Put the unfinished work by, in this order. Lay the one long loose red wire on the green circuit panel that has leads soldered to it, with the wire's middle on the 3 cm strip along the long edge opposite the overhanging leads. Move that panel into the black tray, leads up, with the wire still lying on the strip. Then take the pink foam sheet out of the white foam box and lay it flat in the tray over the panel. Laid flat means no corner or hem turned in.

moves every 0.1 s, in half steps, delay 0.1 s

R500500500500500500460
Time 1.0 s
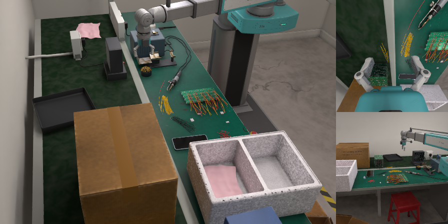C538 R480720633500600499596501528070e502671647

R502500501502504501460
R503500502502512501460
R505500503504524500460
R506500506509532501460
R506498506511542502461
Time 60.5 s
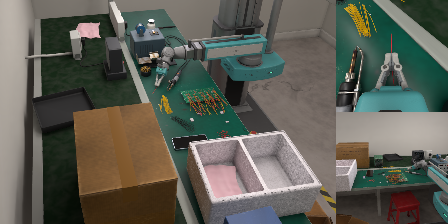C538 R497776652472551419405500532000e535751699

hold
hold
hold
R500502500
R500504500501500498500
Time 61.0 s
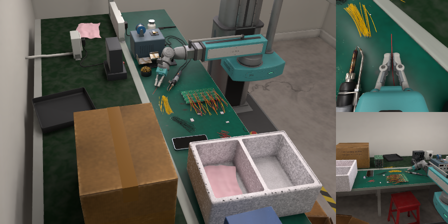C538 R497776652472551419405500532004e535751699

R500504500503500499500
hold
R500502500503500499500
hold
R500504500
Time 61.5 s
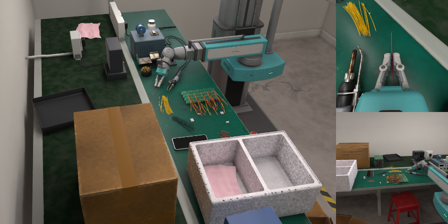C538 R497777652472552419405500532004e535751699

R500506500504500498500
R500506500505500499500
hold
R500508500
hold
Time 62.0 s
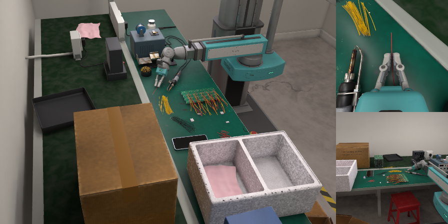C538 R497777652472553420405500532004e535751699

hold
R500508500503500499495
hold
hold
hold
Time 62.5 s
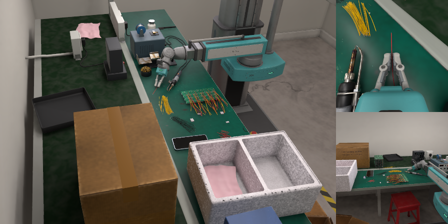C538 R497777652472552419405500532004e535751699

hold
hold
hold
hold
hold
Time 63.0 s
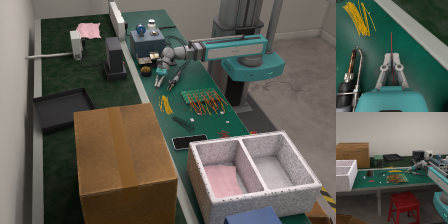C538 R497777652472552419405500533001e535751699

hold
R501504498503498499500
R498498496497500501500
R484488488492508502500
R465476477487520506500
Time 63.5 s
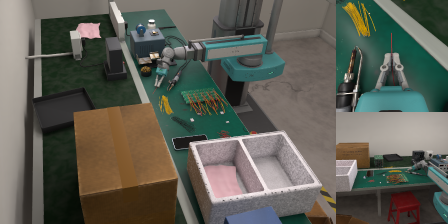C538 R496776652471551419406500533001e535752699

R455478471489526507500
R455484471492528505500
R470490480496518502500
hold
R499498502500502500500
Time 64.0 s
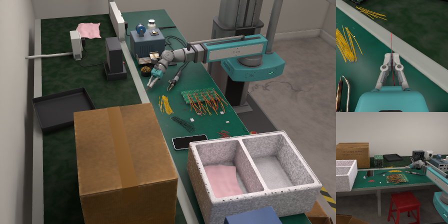C538 R487773646454543422414499551001e533751692

hold
hold
hold
R500506500504498498500
R500512500508498495500
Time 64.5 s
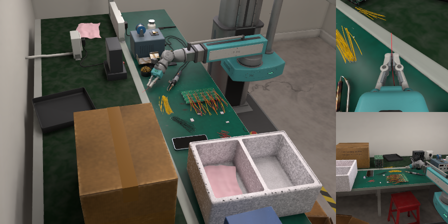C538 R487773646454543423414499551001e533751692

R500514500509498493500
R500512500508498495500
R500508500505500496500
R501506498504500498500
hold
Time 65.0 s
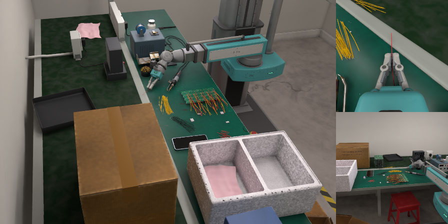C538 R487776646457550425413500550001e532751691

R500500500501500498510
R500500500500500500504
hold
R500500500
hold
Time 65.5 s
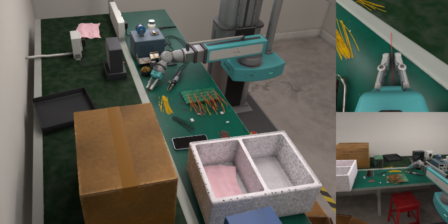C538 R487776646457550425413500550010e532751691

hold
hold
hold
R500496500
R500484500e500482500
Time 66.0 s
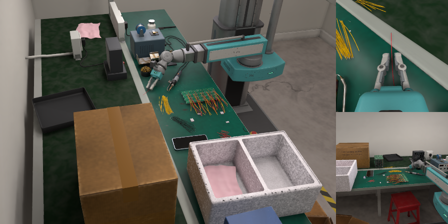C538 R487776646457550425413500550010e532751691

R500466500e500468500
R500452500e502458501
R500444500e502454501
R500444500e502456501
R500448500e502456501
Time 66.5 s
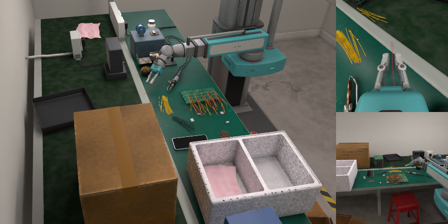C538 R487765646457549424413500550010e532743691

R500456500504500498500e499456497
R500468500e498462496
hold
hold
hold
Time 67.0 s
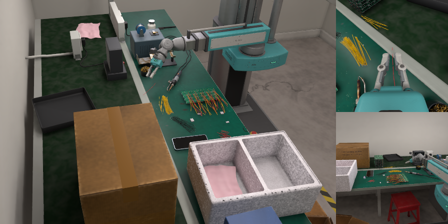C538 R487757646457551425413500550010e531733691

hold
hold
R500506500504500498500
R500514500509500496500
R499522497514500492500
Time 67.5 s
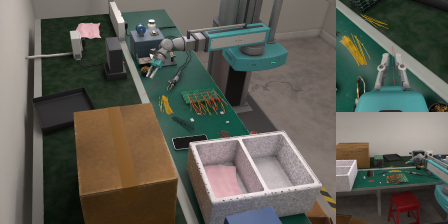C538 R487759646458553426413500550010e531733691

R499528497518500490500
R498534499523500488500
R498538499527500486500
R497538498528498484500
R498536496528498484500
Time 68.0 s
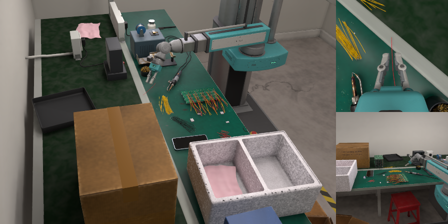C538 R486767645465570438413499549010e528733686

R499530497524500487500
R499524497521500489500
R498516499517500491500
R498512499511500493500
R500506500507500497500
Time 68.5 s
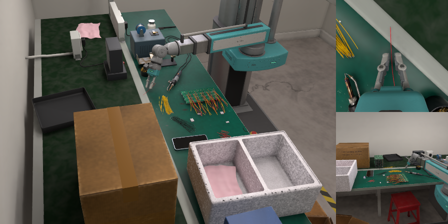C538 R486774645473584453413499549010e522733678

hold
hold
hold
R501502498502498497500
R501504498505498496500
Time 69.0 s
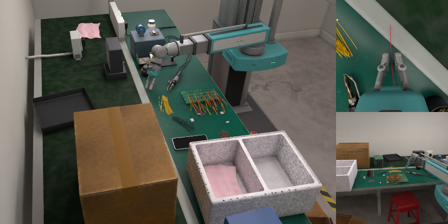C538 R486775645474585455413499549010e522733677

R501506498507500497500
R500504500507500497500
R500504500
R500502500504500498500
hold
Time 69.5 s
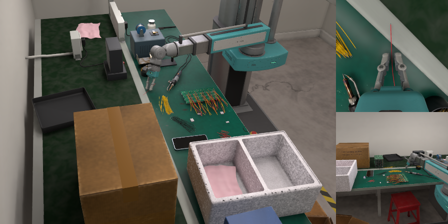C538 R486776644477588459412500548010e520733675

R500500500500500500500
hold
hold
hold
R498500499500500500490
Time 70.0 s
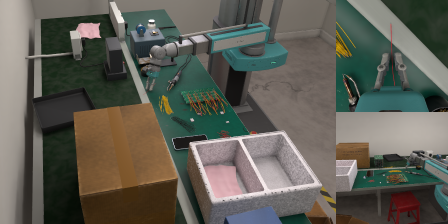C538 R486776644477588459412500548010e520733675

hold
R500500500
hold
hold
hold
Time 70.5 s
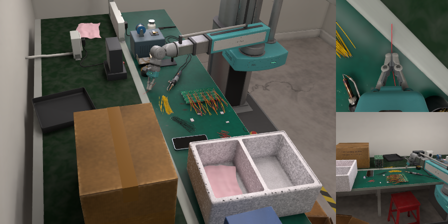C538 R486776644478589459412500548000e520733675

hold
hold
hold
hold
R500496500497500501500
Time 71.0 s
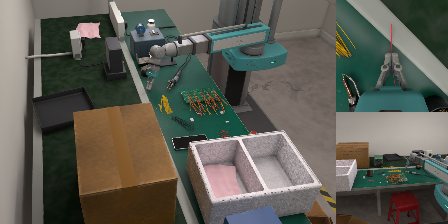C538 R486776644478589459412500548000e520733675

R500494500493500503510
R502494501492500505500
R502494501493500503500
hold
hold
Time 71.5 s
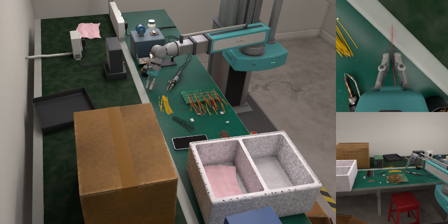C538 R486775645475586455412500548010e521733677

hold
R501500498502502504520
R504498498506506510500
R508498495509510517500
R510496494509514520500
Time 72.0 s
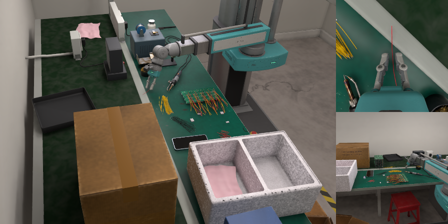C538 R486775644470585458414494551017e523733676

R510494494511514521500
R509492496511514521500
R509490493511514521500
R509488493511514521500
R507488497510512518500
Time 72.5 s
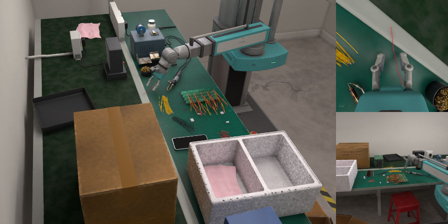C538 R489773642449581472424473560030e535733670

R504490498506508513500
R501494498503504507500
R501498498
hold
hold
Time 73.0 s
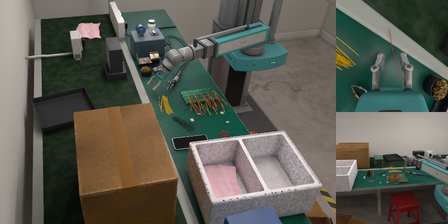C538 R490771642441578478430465562030e540733666

R499498502494498499480
R498496503485494498500
R495492504476490497500
R494486506472488497500
R494482506469486498500
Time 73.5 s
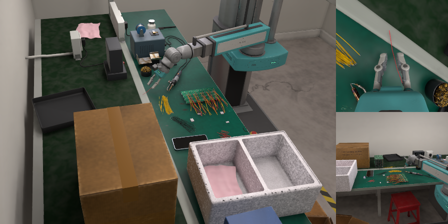C538 R489770643444575465426474562015e539733671

R494478506469484498500
R492474505469484498500
R492470505468484499500
R492468505469482500500
R494466506471482501500
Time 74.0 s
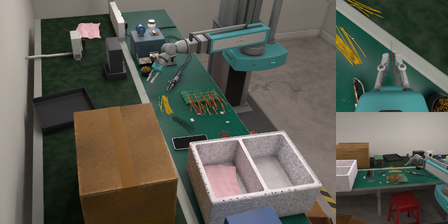C538 R487763645452562437417492556010e535733684

R495470504477484500500
R496478502483488501500
R497488501
R500496500497498501500
R501498498498500499500
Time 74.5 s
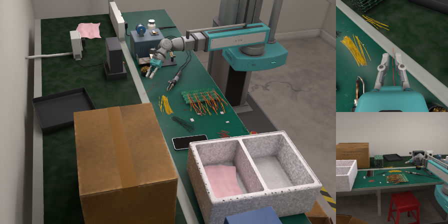C538 R486757645459550424412499547010e530733691

hold
hold
R500510500e500510500
R500526500e500526500
R500542500e498538499
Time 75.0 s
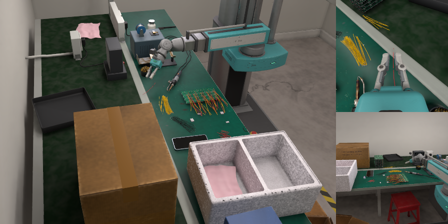C538 R486759645459550424412500547010e530734691

R500552500e499544497
R500558500e498544496
R500554500e499544497
R500548500e500544500
R500538500e501544503
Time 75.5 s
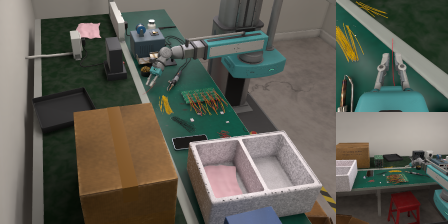C538 R486772645459552425412500547010e530745691

R500522500e502526501
hold
hold
R500498500
hold
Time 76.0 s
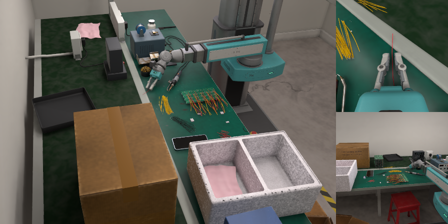C538 R486776645459550424412500547010e530751691

R500500500500500500497
hold
R500500500502500501500
hold
R500500500
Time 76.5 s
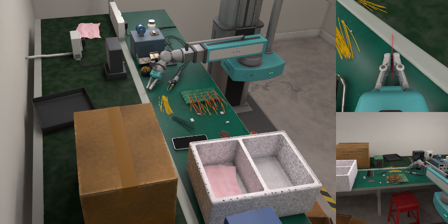C538 R486776645459550424412499547004e530751691

R500502500501500498500
hold
R500502500503500499500
R500504500503500499500
hold
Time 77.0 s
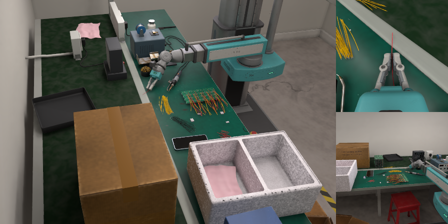C538 R486776645459551425412499547004e530751691

R500502500503500499500
R500504500
R500504500504500498500
R500506500
R500508500
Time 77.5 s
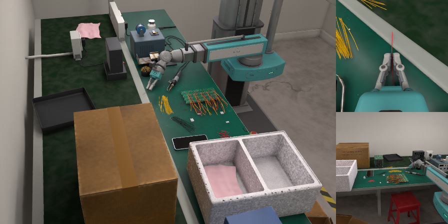C538 R486777645460553425412500548004e530751690

R500508500503500499500
hold
hold
R500508500504500498495
hold
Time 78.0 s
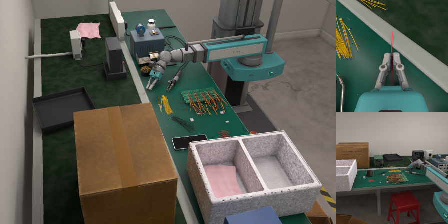C538 R486777645459552425412500548004e530751690

hold
hold
hold
hold
hold
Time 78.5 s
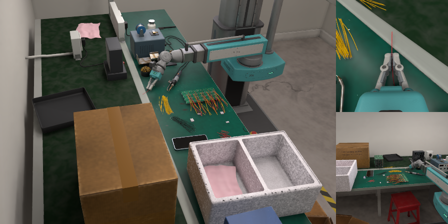C538 R486777646459552425412500548001e530751690

hold
hold
hold
R501504498503498499500
R501498498500498500500
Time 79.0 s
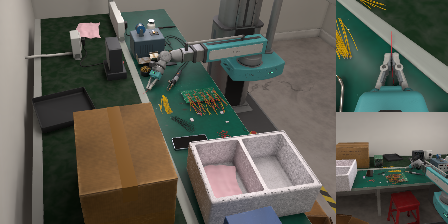C538 R486777646459552425412500548001e530751690

R501490498493498503500
R501480498490500506500
R500482500490500506500
R500488500493500503500
R500494500
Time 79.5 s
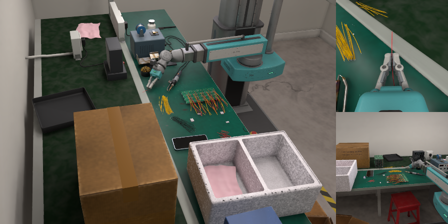C538 R486774645458546422412500547001e531751692

hold
hold
hold
R500496500
R500488500e502488501
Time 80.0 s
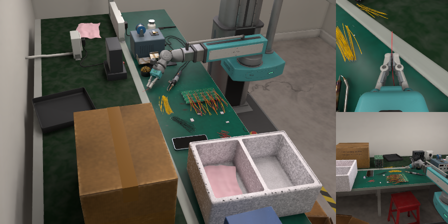C538 R486773645458546422412500547001e531751692

R500474500e502476501
R500460500e502464501
R500450500e502456501
R500442500e502456504
R500442500500500500500e502456504
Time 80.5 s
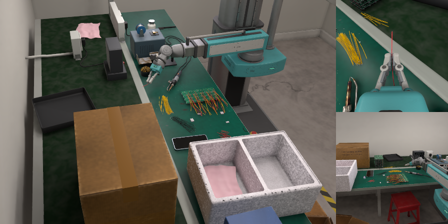C538 R486764645458545421412500547001e531743692

R500444500e502456501
R500450500e502456501
R500450500e502456501
R500450500e502456501
R500450500e502456501
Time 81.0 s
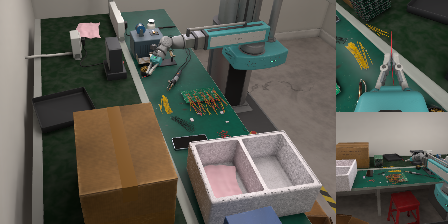C538 R486751645457544421412500547001e531731692

R500450500e502456501
R500448500e502456501
R500452500e500456500
R500462500e499456497
R500478500e499472497
